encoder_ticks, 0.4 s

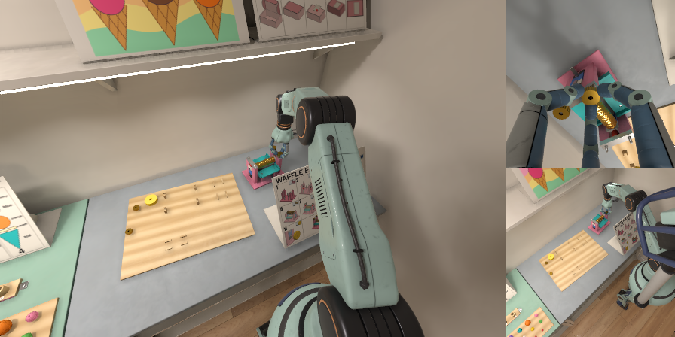R joints 19 53 62 1 62 -140, 613 -217 144, 0 0 -100, -50 87 0, 21, tips 0 -19 146, 16 9 146, -16 9 146. Torso joints 322. Base. Camera 41 177 754, 63 -28 -72, -40 -91 0
2269,2648,2751,2062,2751,455,21,0,-19,146,16,9,146,-16,9,146,322,0,0,2048

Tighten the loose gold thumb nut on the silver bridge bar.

2269,2649,2748,2062,2755,1014,6,0,-10,142,4,3,140,-4,2,139,322,0,0,2048
